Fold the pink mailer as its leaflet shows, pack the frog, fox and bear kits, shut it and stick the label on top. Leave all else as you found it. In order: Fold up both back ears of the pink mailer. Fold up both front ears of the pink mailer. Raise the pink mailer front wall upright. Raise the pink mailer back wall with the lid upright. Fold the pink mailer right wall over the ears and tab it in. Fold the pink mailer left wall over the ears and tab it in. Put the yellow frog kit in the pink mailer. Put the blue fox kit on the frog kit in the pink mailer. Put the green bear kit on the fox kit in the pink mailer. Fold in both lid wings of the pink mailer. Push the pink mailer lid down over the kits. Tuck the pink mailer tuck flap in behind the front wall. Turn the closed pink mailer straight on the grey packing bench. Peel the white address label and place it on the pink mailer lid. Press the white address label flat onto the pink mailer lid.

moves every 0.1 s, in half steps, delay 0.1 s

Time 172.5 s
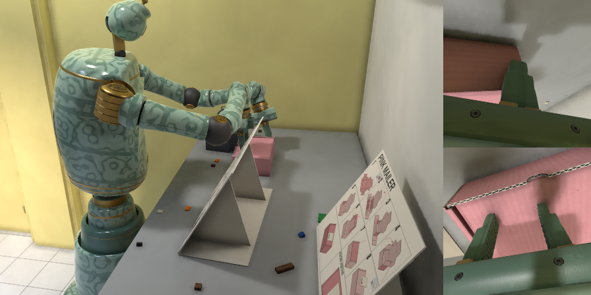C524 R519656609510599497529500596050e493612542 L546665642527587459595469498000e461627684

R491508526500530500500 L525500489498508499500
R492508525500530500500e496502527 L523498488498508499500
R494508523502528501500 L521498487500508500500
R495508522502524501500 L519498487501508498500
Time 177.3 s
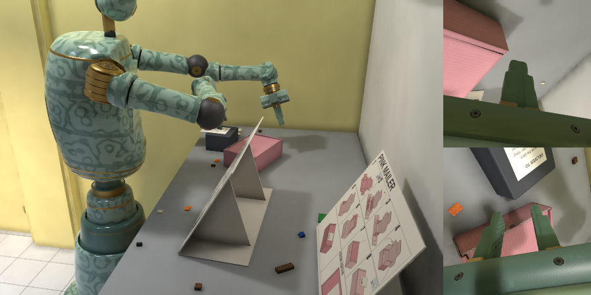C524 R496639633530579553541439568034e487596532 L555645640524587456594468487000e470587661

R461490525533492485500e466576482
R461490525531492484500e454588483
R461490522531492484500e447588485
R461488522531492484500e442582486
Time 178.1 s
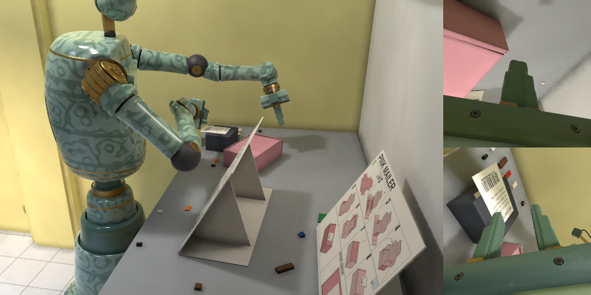C524 R480635643534539586517408535034e468627526 L555645640523587456594468487000e471586661

R458490522533490485500
R470492514525494489500
hold
hold
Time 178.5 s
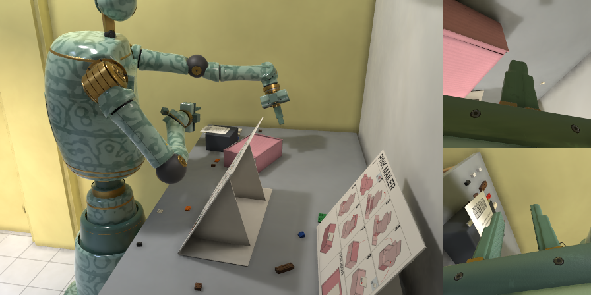C524 R472633648531517593506401516034e457636525 L555645640524587456594468487000e471587661

hold
hold
R500498500
R500506500
R499532502
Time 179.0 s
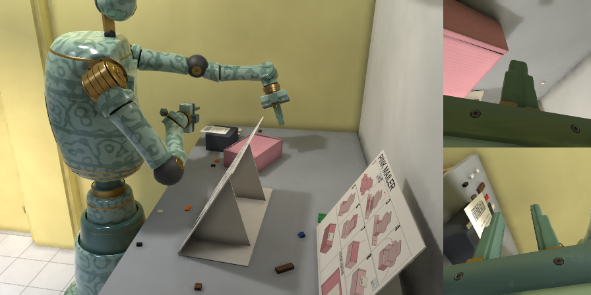C524 R471633648532515594505401515034e457637525 L555645640524587456594468487000e470587661

R497556503
R497564503e470518499
R497564503
R498564506
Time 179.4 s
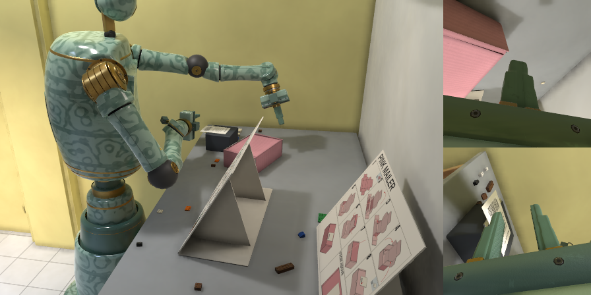C524 R471643648532515594505401514034e451640525 L555645640524587456594468487000e471587661

R500558510
R503538515
R505518522498500499496
R507508529
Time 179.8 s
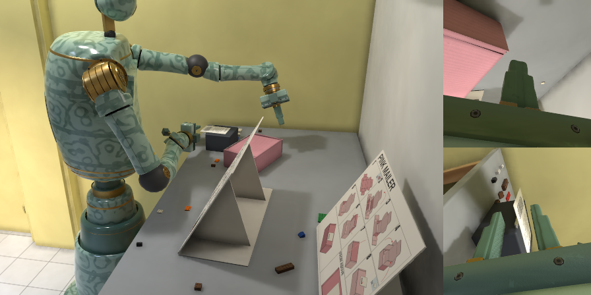C524 R472655650532515594505401514034e445644527 L555645640524587456594468487000e471587661

R512506533
R512504533
R509502530
R504502517
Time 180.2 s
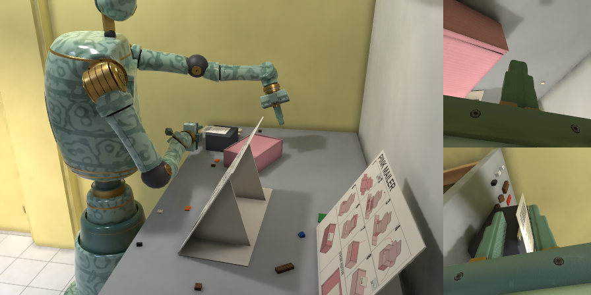C524 R474656657532516594505401515030e445644534 L555645640524587456594468487000e471587661

R502500504
hold
R500498500500500500470
hold
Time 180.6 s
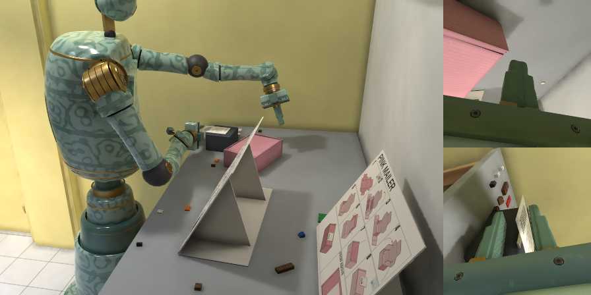C524 R475657659532516594505401515030e446644537 L555645640524587456594468487000e471587661

hold
hold
hold
hold
R490498502
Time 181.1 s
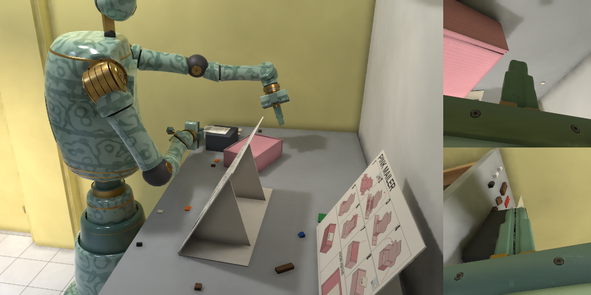C524 R475656660532515594504401514000e446644537 L555645640524587456594468487000e471587661

R481490505
R471476507e506496502
R471462507 Le500502500
R483452504
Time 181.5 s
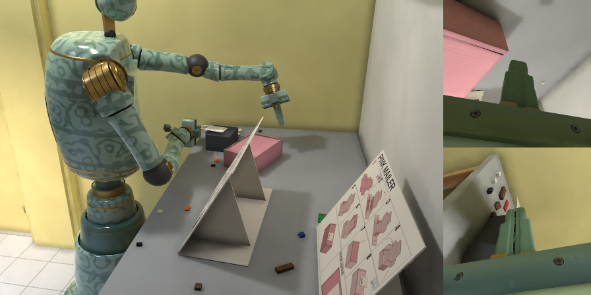C524 R471653661532516594505401515000e446644537 L555645640524587456594468487000e471586661

R492444504
R497434500
R501432498e537478502
R503458497e527484502
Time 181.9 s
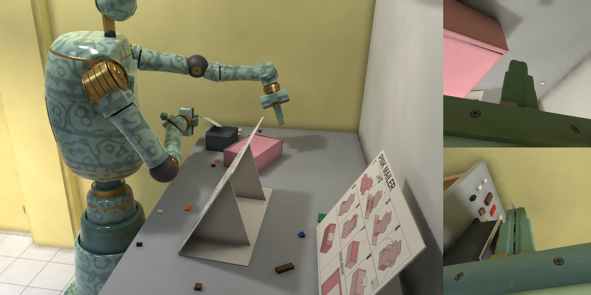C524 R469640661532516594505401515000e451641538 L555645640524587456594468487000e470587661

hold
R500498500
hold
R504498495 L498498499500496500500
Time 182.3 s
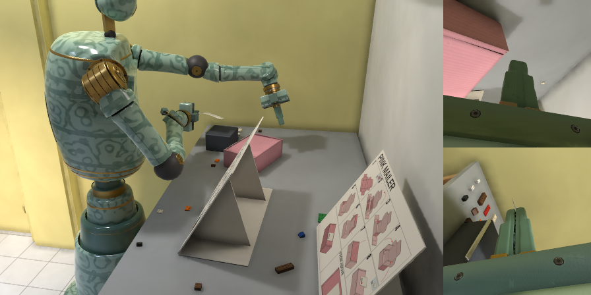C524 R470637661532516594505401515000e455639538 L555645640524587456594468487000e470587661

R531500469500506500500 L495496493499486504500
R562502437500512500500 L490496487500474510500
R576502420502514501500e508488431 L487496481498468512500
R577502419500516500500e499490432 L487496481498466512500
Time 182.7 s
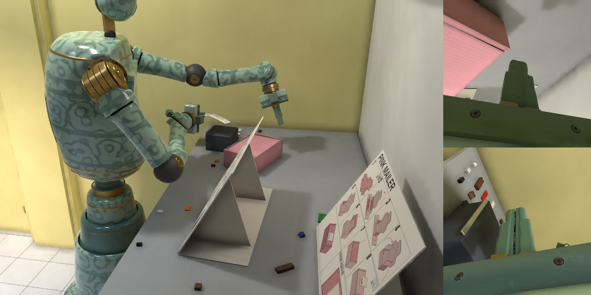C524 R479637652537516592506401515000e455639532 L554644638526588459596472500000e468596662

R576500423501516498500e490494440 L487496484498468512500
R576502423500516500500 L487494484498468512500
R575502422500516500500 L488494483498466512500
R576500420500516500500 L488496483500466513500
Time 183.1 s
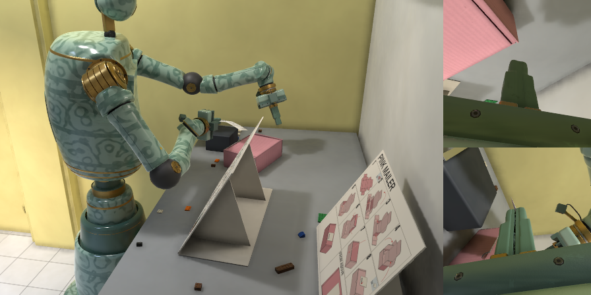C524 R496637635547516587508401514000e455636518 L552643635528590466595480525000e465604659

R575502422500514500500 L488496483500468513500
R571502426501514498500 L486496483498468512500
R545500454e500486474 L487496484498468512500
R516498484500504500500 L487494484498468512500e497504487
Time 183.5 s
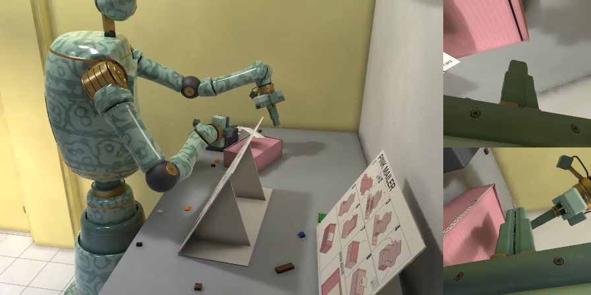C524 R511638619556515582509401512000e454633507 L549643631528592473587488547000e464607656

L487494484498466512500e499504486
L486496483498466512500e498504483
L487496481500468513500
L487496481500468513500
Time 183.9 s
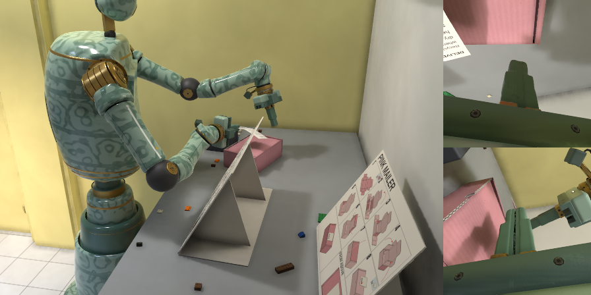C524 R512637618556515581509401512000e455631506 L547642628526594479573495568000e463608652

L487494484498466512500
L487496484500468510500
L492498491501482506500
L495498496500494503500
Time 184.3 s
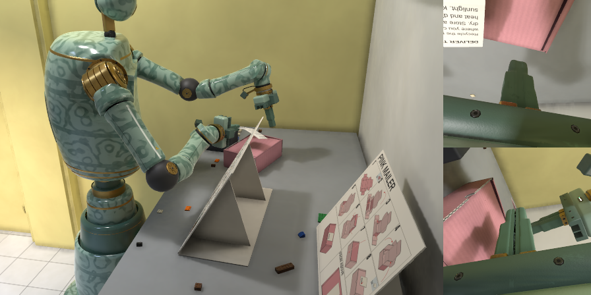C524 R512637618556515581509401512000e455631506 L544641624523596485556499583000e463607648

hold
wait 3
L498498499
hold
hold
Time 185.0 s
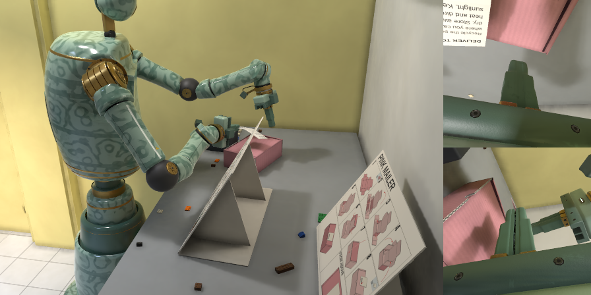C524 R512637618556515581509401512000e455631506 L544641624523596485555500584000e463607647

hold
R500516503 L489504485
R501532506500502500500 L477508471500502500500e488522498
R499538507 L472510464e486526499
R501538506500502500500 L472512464e486524499
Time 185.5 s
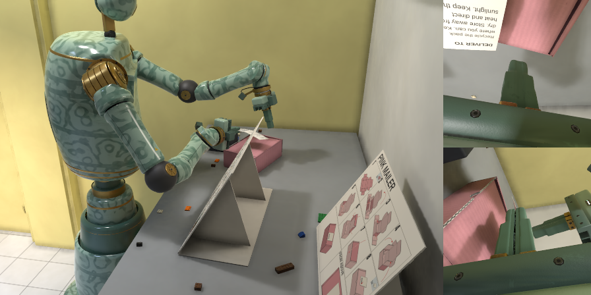C524 R512641619557515581509401512000e453633507 L542642621523596485555500583000e462610646

R502532504 L472512464499502502500e487520500
R499526502 L474512466e485518496
R499522502 L474512466500502500500e487518497
R497520500 L474514466498502499500e489518504
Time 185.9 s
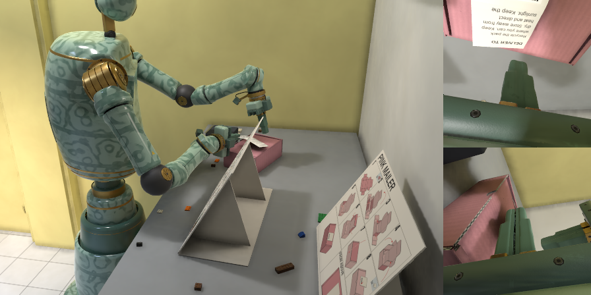C524 R512648620557515581509401512000e449637510 L536644613523596485556500583000e459614645

R500512500 L482528480
R500504500 L495542493
L500546500
L500540500
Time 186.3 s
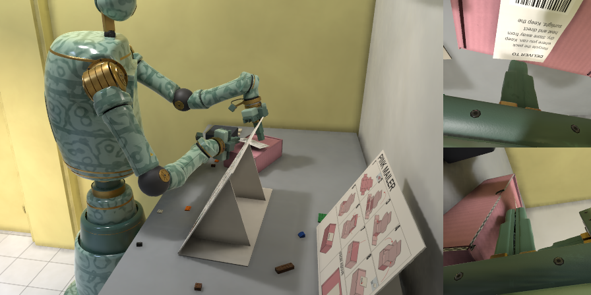C524 R512651620557515581509401512000e448638511 L533650609523596484557500582000e457618646

L500530500
L499522502
L499512502
hold
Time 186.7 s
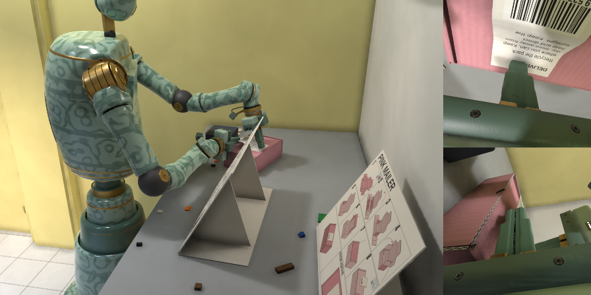C524 R512651619557515580509401512000e448638511 L533657609523596484557500582000e456620647

hold
R499490502500500500516
R497484497
R491486485
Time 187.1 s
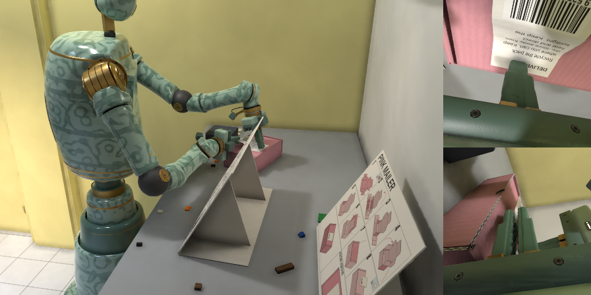C524 R512650620557515580509401512016e448638511 L533657609523596484557500582000e456620647

R483488476
R480490471
R479490469 L499504502
R478478467 L493494505
